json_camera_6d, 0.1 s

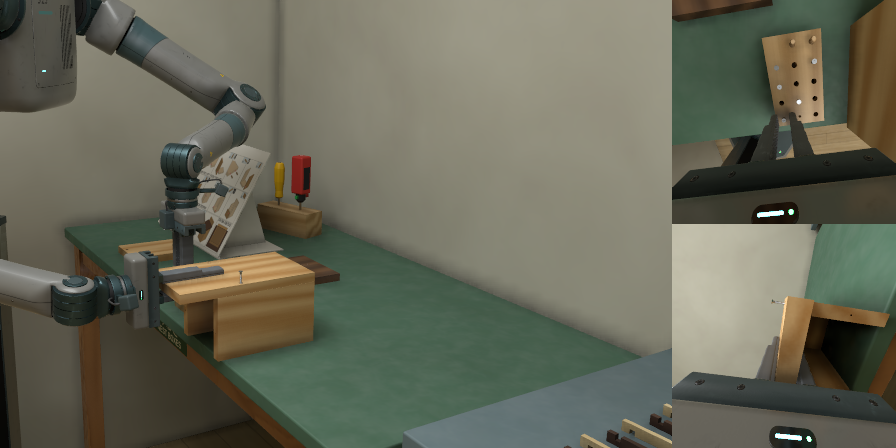R -224 101 1491, 84 -11 53, -3 97 25, 18. L -322 123 1697, -3 97 24, 55 22 -81, 20. Base. Camera 599, 3 -97 -25
{"right": {"position": [-0.224, 0.101, 1.491], "rotation": [0.546, 0.221, -0.808, -0.028, 0.969, 0.246], "gripper": 0.018}, "left": {"position": [-0.322, 0.123, 1.697], "rotation": [0.836, -0.108, 0.538, 0.548, 0.220, -0.807], "gripper": 0.020}, "base": [0.000, 0.000, 0.000]}

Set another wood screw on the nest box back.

{"right": {"position": [-0.224, 0.100, 1.491], "rotation": [0.546, 0.222, -0.808, -0.013, 0.966, 0.256], "gripper": 0.000}, "left": {"position": [-0.322, 0.123, 1.697], "rotation": [0.836, -0.108, 0.538, 0.548, 0.219, -0.807], "gripper": 0.000}, "base": [0.000, 0.000, 0.000]}
